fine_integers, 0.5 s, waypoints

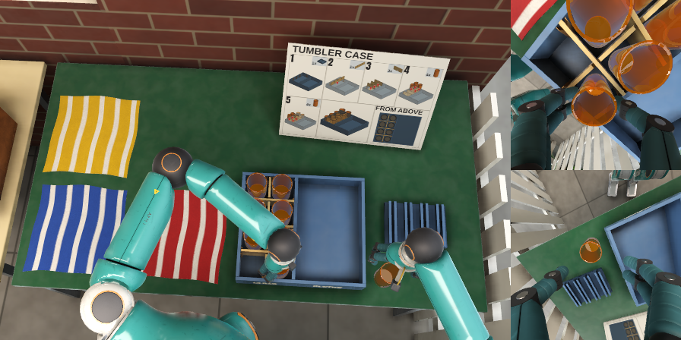R 467 -278 190, 0 0 -100, -6 100 0, 79, tips 0 -49 145, 12 47 147, -12 47 147. L 358 -29 88, 0 0 -100, 94 -35 0, 46, tips 0 32 145, 12 -31 146, -12 -31 146. Base. Camera 129 -93 1461, 29 17 -94, 47 -88 -1
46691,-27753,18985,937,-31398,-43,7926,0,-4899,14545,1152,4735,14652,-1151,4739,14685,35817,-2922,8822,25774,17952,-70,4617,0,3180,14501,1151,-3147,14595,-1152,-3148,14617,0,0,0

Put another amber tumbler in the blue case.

46714,-27744,19010,939,-31401,-43,7952,0,-4868,14542,1152,4771,14652,-1151,4777,14684,35818,-2911,8804,25763,17944,-59,5605,0,3795,14522,1152,-3689,14599,-1152,-3690,14621,4,-13,1
